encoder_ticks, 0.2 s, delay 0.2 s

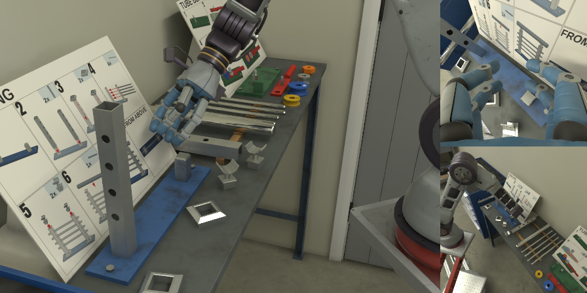R joints 67 30 118 63 55 -22, 634 -368 127, 67 29 -68, 7 -94 -33, 36, tips 18 -26 146, 18 26 146, -18 26 147, -18 -26 147. Torso joints 419. Base. Camera 819 445 539, -30 -83 -47, -94 34 0
2809,2389,3391,2768,2670,1796,36,18,-26,146,18,26,146,-18,26,147,-18,-26,147,419,0,0,2048

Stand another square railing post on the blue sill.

2779,2370,3332,2497,2514,2231,36,18,-26,146,18,26,146,-18,25,146,-18,-26,147,419,0,0,2048
